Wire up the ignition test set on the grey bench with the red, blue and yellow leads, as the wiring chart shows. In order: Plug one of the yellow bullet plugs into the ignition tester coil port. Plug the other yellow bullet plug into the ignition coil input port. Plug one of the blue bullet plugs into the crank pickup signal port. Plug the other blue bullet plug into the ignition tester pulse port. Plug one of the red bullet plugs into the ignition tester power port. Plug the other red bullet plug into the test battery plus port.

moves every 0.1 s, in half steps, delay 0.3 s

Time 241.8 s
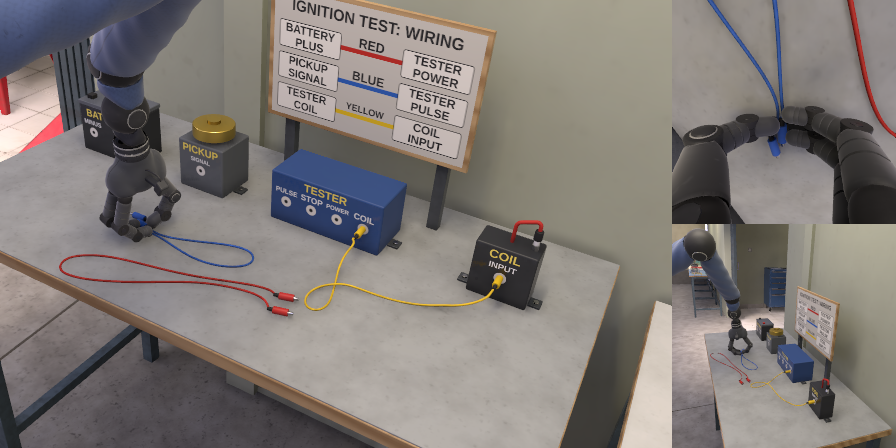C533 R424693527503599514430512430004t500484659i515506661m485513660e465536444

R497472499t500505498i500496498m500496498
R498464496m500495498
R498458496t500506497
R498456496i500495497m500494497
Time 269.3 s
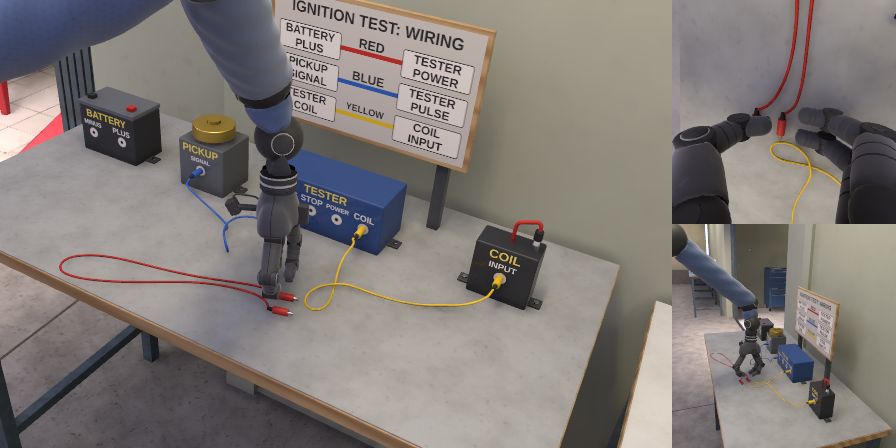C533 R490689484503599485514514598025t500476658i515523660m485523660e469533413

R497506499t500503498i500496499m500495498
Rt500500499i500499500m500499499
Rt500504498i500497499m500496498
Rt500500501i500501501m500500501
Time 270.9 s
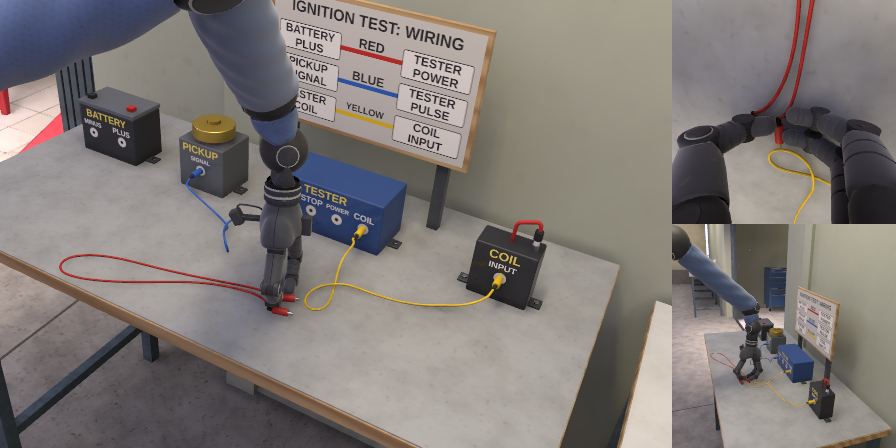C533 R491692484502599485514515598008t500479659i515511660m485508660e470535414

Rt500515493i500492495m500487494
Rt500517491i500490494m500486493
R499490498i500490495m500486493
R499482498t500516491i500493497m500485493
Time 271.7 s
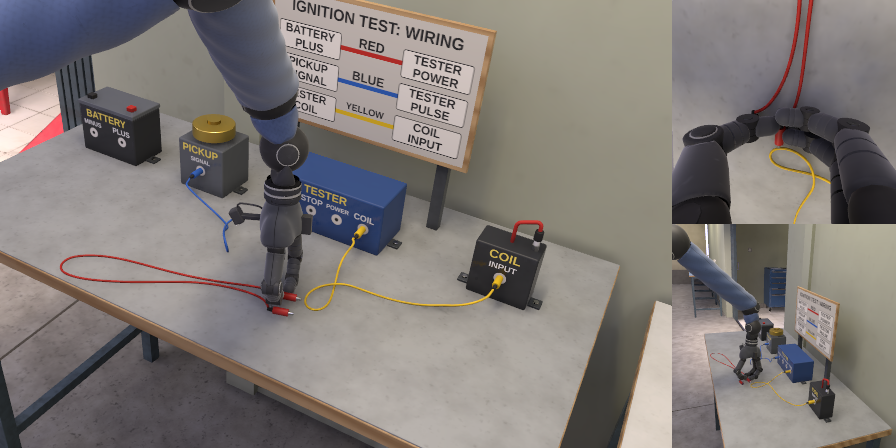C533 R491691484502599485514515598000t500484659i515499654m485509661e470534414

R499470498
R499488498
hold
hold
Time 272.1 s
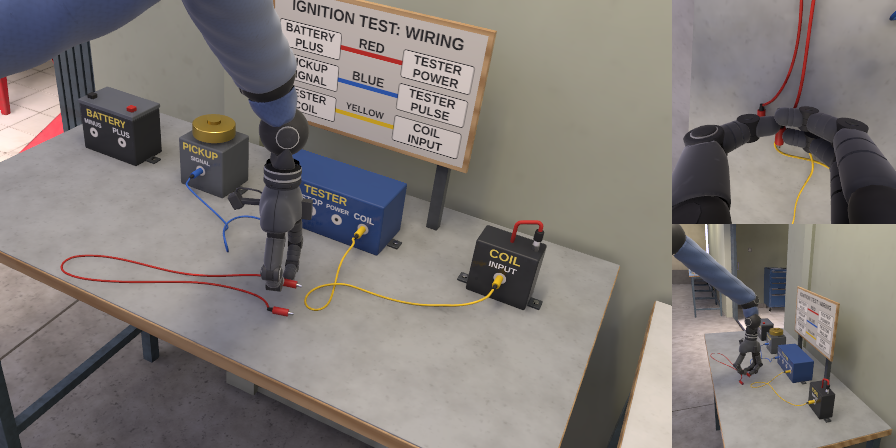C533 R490682484502599485514514598000t500484660i515499654m485509661e467529411

hold
R501486506500482500500
R507474516500462500500
R513462529499444498500
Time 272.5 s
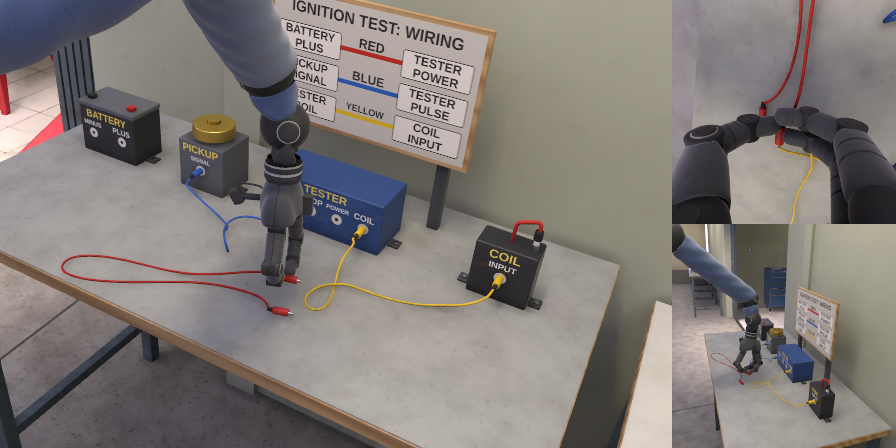C533 R491682484502599485514515598000t500484660i515499654m485509661e467529411

R515458539499428498500
R520468550499418498500
R523482557499416498500
R527492560499416498500
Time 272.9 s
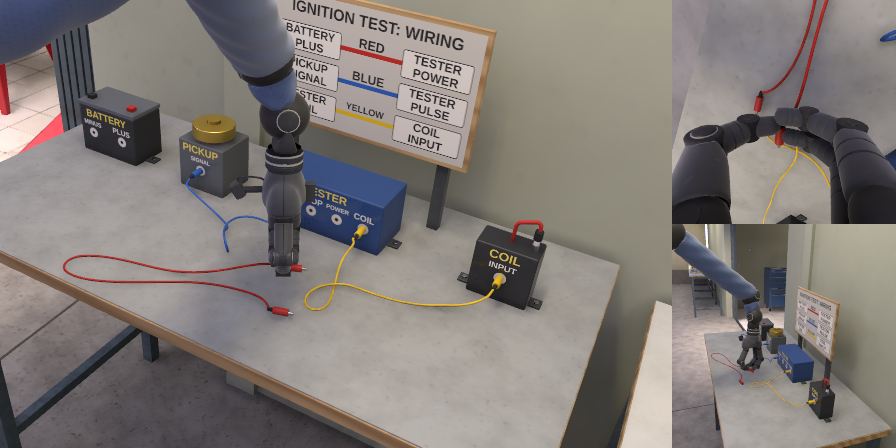C533 R493676489507599486482515597000t500484660i515499654m485509661e464523415

R527496560501420497500
R525504552501436497500
R521512543501454497500
R516518537503472497500
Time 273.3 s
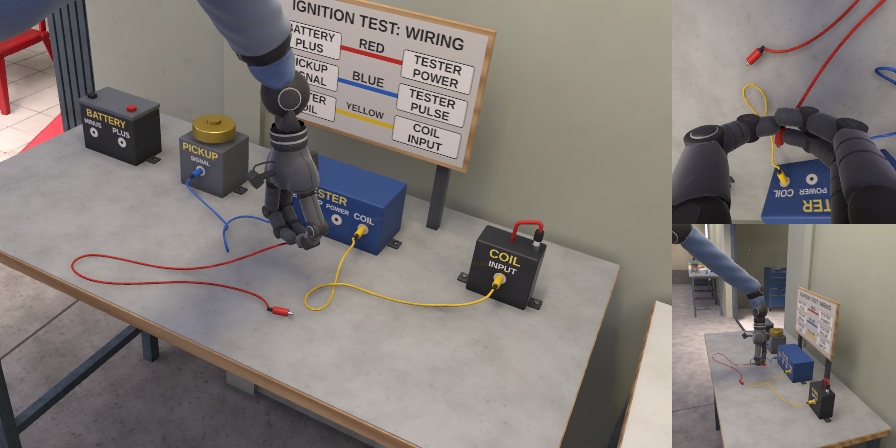C533 R499674501515598491428517568000t500484660i515499654m485509661e461521424

R513522529504484498500
R513522525
R510522517
R505512511
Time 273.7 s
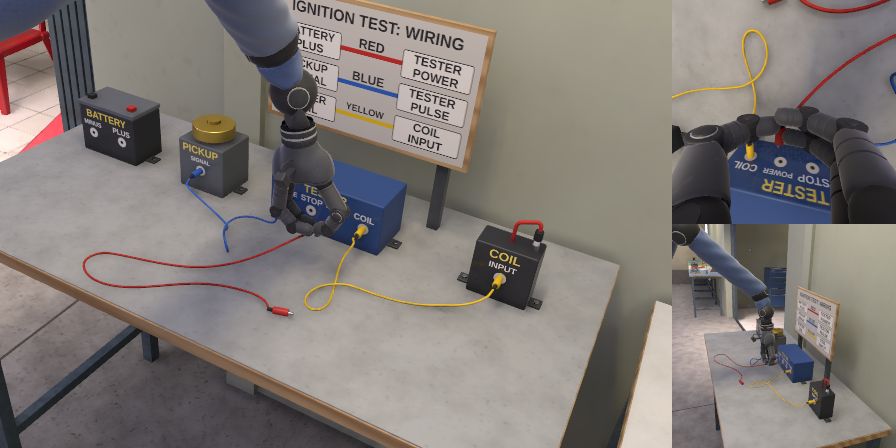C533 R504677511518598496411518543000t500484660i515499654m485509661e462524430

R499502503
hold
hold
R499496498
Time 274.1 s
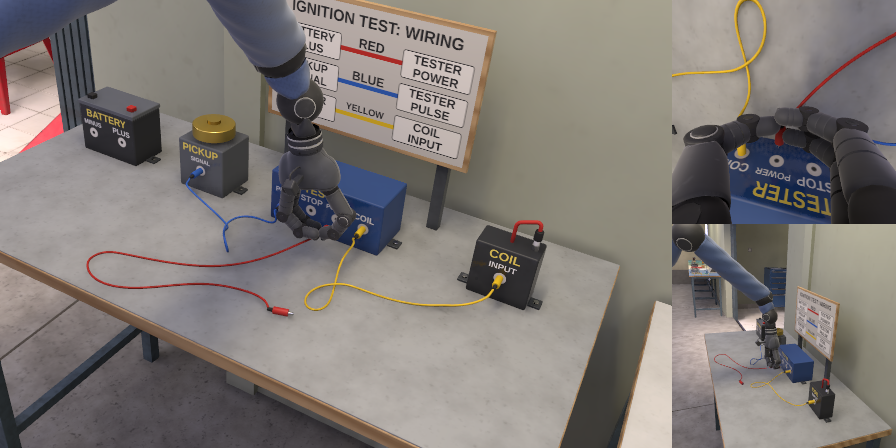C533 R506682515518598497411518541000t500484660i515499654m485509661e464528433

hold
hold
hold
R502494504
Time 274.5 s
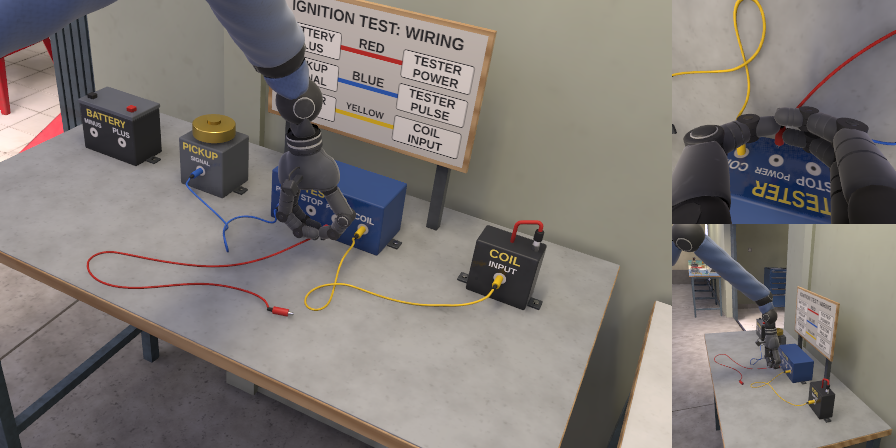C533 R506681515518598497411518542000t500484660i515499654m485509661e464528433

R507494510500498500500
R509494516498498501500
R511494515
R508496512
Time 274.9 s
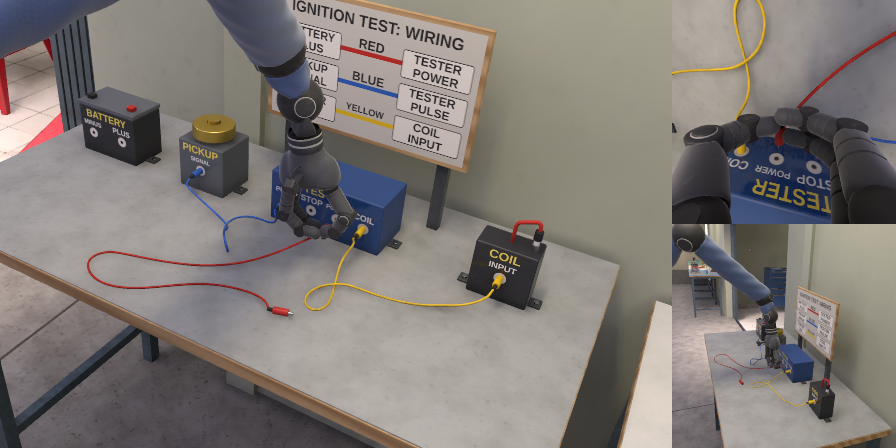C533 R506681516518598497411518541000t500484660i515499654m485509661e464528433

R505494511
R504498509
R505502506
R505502506
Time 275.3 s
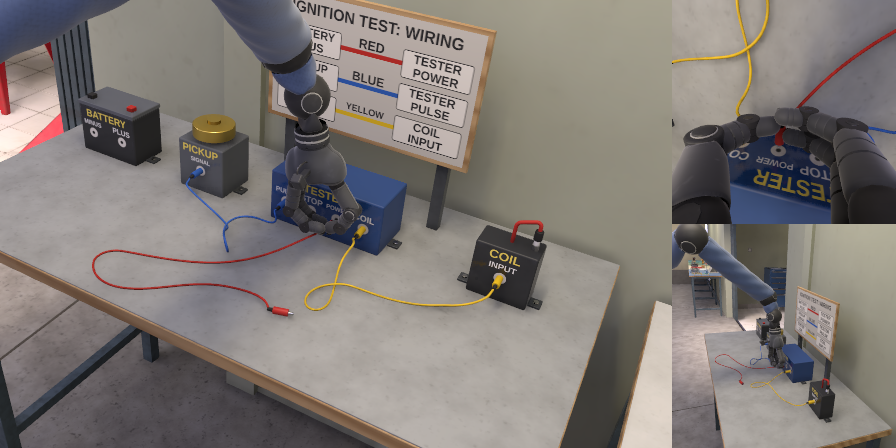C533 R508681520518598497410518541000t500484660i515499654m485509661e464530437

R506498508
R506498508
R507496510e502512519
R508496512
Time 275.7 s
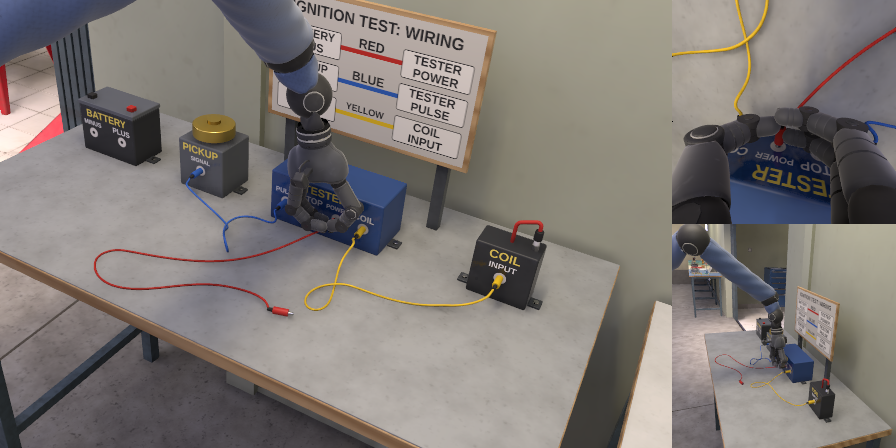C533 R509681521518598497410518541000t500484659i515499654m485509661e464532438

R508496514
R509498511
R510496513
hold
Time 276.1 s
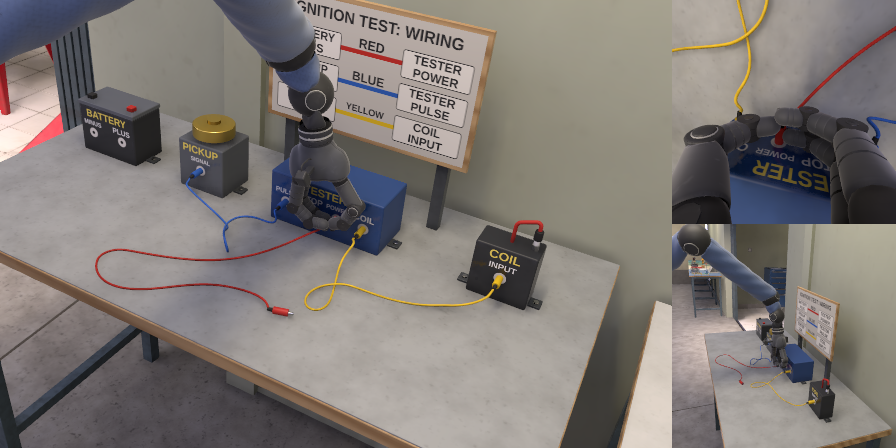C533 R510682523518598496410518540000t500484659i515499654m485509661e464532440

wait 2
R506496508t500511492i500501501m500486493
R504496505t500507495i500502501m500490495
R503496501t500503499i500500501m500496499
R500496500t500499500i500500499m500501500
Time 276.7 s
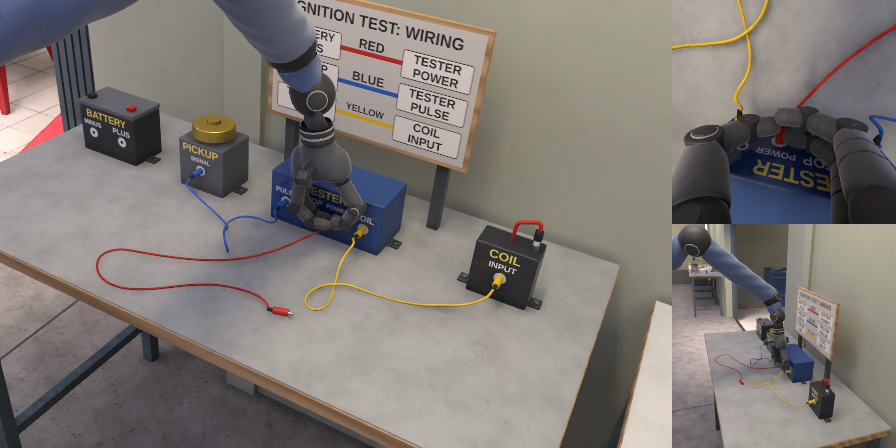C533 R511682523518598497410518540000t500484659i515499655m485510661e465532440

R499496498t500498500i500501499m500502500
Rt500496500i500503500m500503500
Rt500496500i500505500m500504500
Rt500489500i500517503m500513499
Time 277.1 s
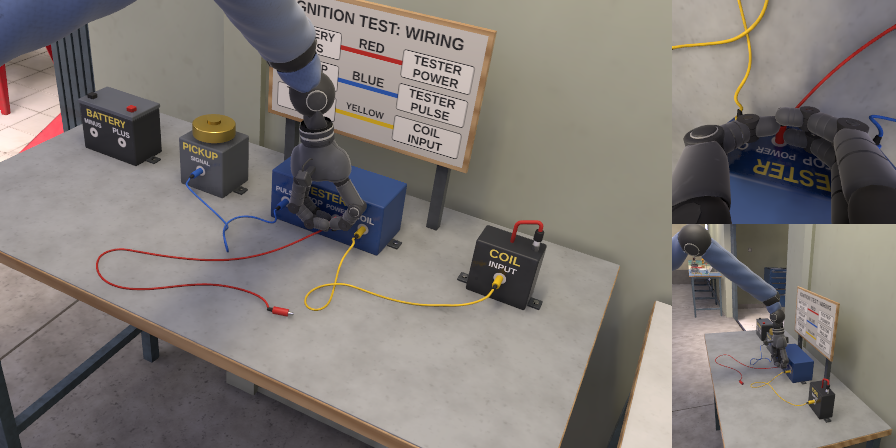C533 R511682523518598497410518541000t500483659i515500654m485511661e464532440

Rt500492499i500518504m500510499
Rt500498499i500515504
R498496496i500508503
Ri500504502
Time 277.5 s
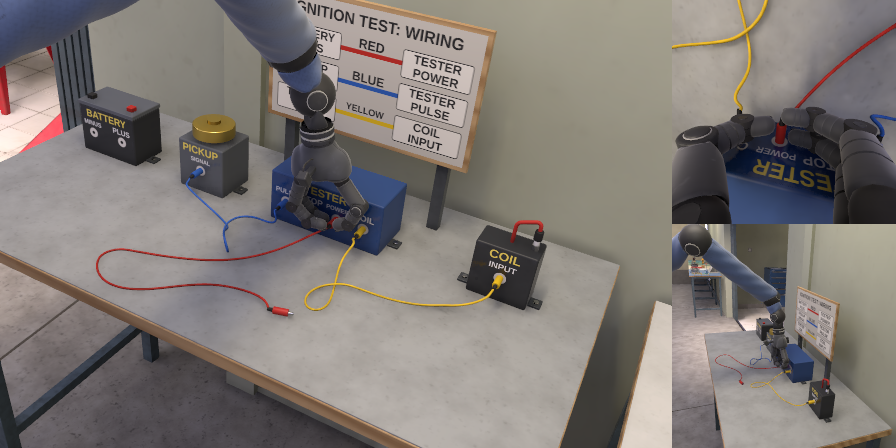C533 R511682523518598497410518541021t500474659i515514657m485521660e464532440

R498498496500498500500
hold
R498496496500500500500i500501500
hold
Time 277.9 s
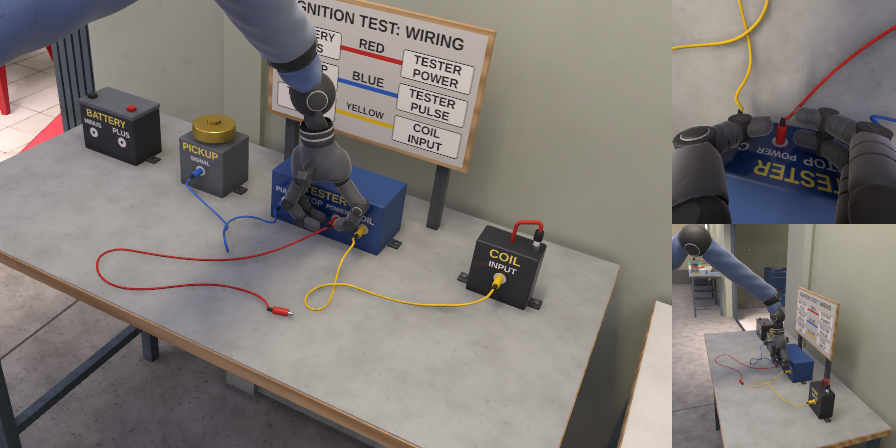C533 R511682523518598497410518540024t500476658i515521660m485523660e464532440

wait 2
R492482482t500495500i500505500m500504500
R482466464500502500500
R474458452501510502500
R472462442502518504500t500499500
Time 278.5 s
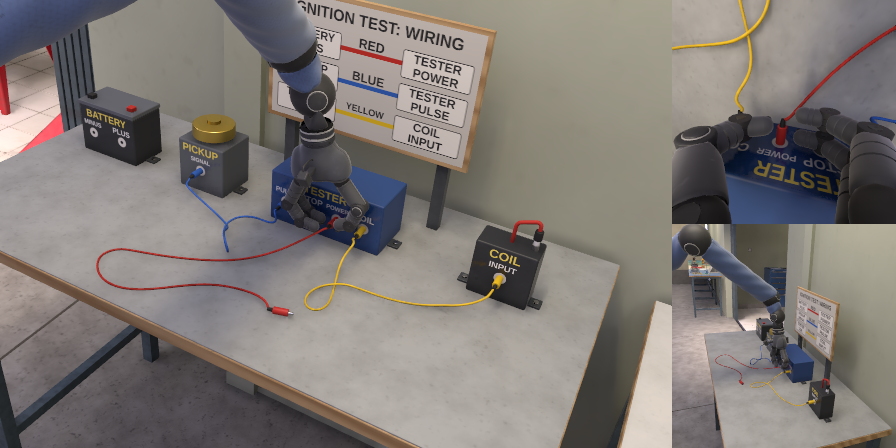C533 R511682523518598497410518540024t500476659i515522660m485523660e464532439

R467474431505536506500
R462486420509554509500e505488428
R461494412511564510500e502486422
R460496411514568511500e503492413
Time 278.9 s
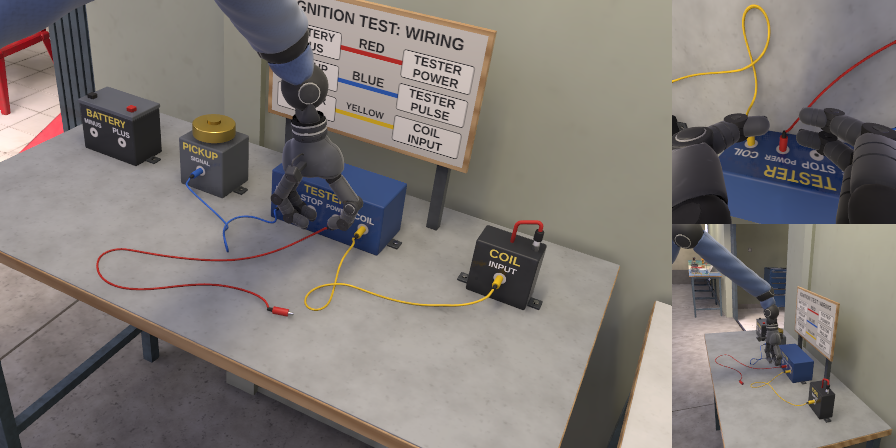C533 R506675513517599496413517546033t500471658i515527660m485527660e462524430

R459498413513570510500
R461502417514568507500
R466514430513562505500
R475524448512552503500
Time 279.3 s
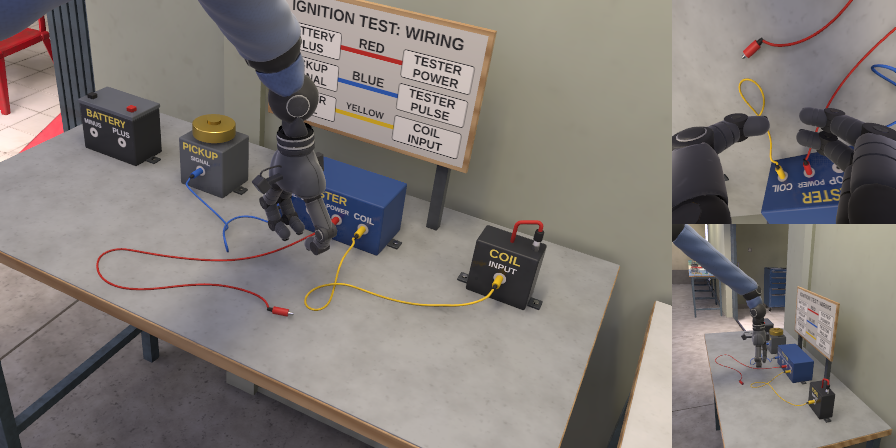C533 R497673496510600499442506581033t500471659i515527660m485527660e462519411

R482534464509544500500
R485540472508540499500
R486538478506534499500
R487530482506526499500
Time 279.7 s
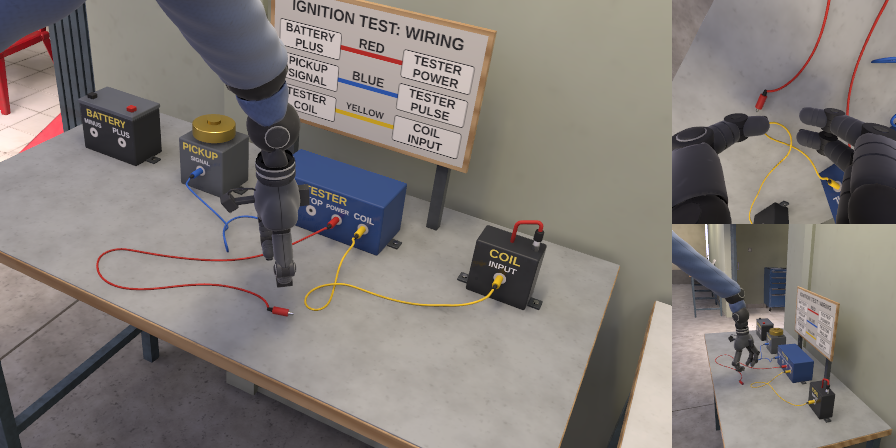C533 R490677480508599507488494599033t500471659i515527660m485527660e463522390

R493516490504516498500
R496504495
R497498499500502500500
hold
